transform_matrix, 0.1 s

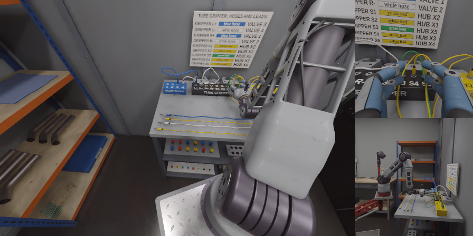R 792 -383 99, 92 -40 -5, -39 -92 10, 33, tips 18 -25 147, 18 25 147, -18 31 147, -18 -31 147. Camera 287 166 500, 64 -20 -74, -30 -95 0
matrix: 0.088 -0.391 0.916 0.792 0.067 -0.916 -0.397 -0.383 0.994 0.096 -0.054 0.099; gripper: 0.033; thumb: 0.018 -0.025 0.147; index: 0.018 0.025 0.147; middle: -0.018 0.031 0.147; ring: -0.018 -0.031 0.147

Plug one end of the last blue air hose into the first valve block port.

matrix: 0.297 -0.324 0.898 0.767 0.268 -0.875 -0.404 -0.363 0.917 0.361 -0.173 0.109; middle: -0.018 0.025 0.147; ring: -0.018 -0.026 0.147
